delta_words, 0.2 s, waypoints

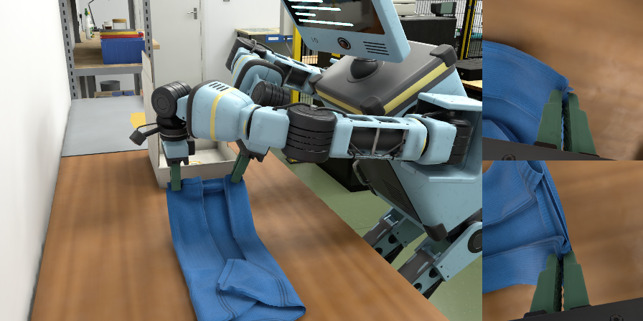R -13 439 1057, -38 92 0, -23 -9 97, 5. L -154 440 1014, -3 100 8, -27 -9 96, 5. Base. Camera 561, 0 35 94, 100 0 0

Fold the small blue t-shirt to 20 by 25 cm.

R right 0 tipaway 0 close 1 L right 0 tipaway 0 close 3 B500501500
